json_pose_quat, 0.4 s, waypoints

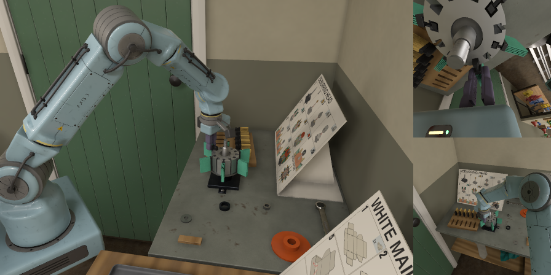R 575 -58 114, -1 4 -100, -97 -24 0, 9. Camera 63 -749 606, 52 71 -47, 81 -59 -1
{"arm": {"position": [0.575, -0.058, 0.114], "rotation": [0.012, -0.787, 0.617, 0.016], "gripper": 0.009}}

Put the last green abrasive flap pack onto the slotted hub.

{"arm": {"position": [0.574, -0.058, 0.098], "rotation": [0.013, -0.787, 0.617, 0.015], "gripper": 0.000}}
